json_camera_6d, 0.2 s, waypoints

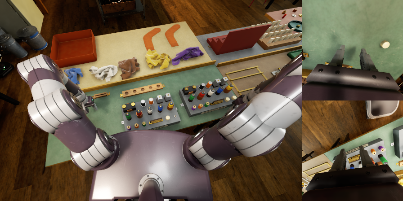R 450 64 684, 1 46 89, -100 1 0, 41. L -402 58 856, 1 47 88, -96 25 -12, 47. Base. Head 0 62. Camera 866, 0 -47 -88
{"right": {"position": [0.450, 0.064, 0.684], "rotation": [0.006, 0.887, -0.461, -1.000, 0.008, 0.003], "gripper": 0.041}, "left": {"position": [-0.402, 0.058, 0.856], "rotation": [0.272, 0.847, -0.456, -0.962, 0.246, -0.117], "gripper": 0.047}, "base": [0.000, 0.000, 0.000], "head": [0.000, 1.084]}

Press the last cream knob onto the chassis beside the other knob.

{"right": {"position": [0.450, 0.063, 0.684], "rotation": [0.006, 0.887, -0.461, -1.000, 0.009, 0.004], "gripper": 0.041}, "left": {"position": [-0.451, 0.083, 0.855], "rotation": [0.270, 0.850, -0.453, -0.963, 0.239, -0.125], "gripper": 0.047}, "base": [0.000, 0.000, 0.000], "head": [-0.002, 1.084]}
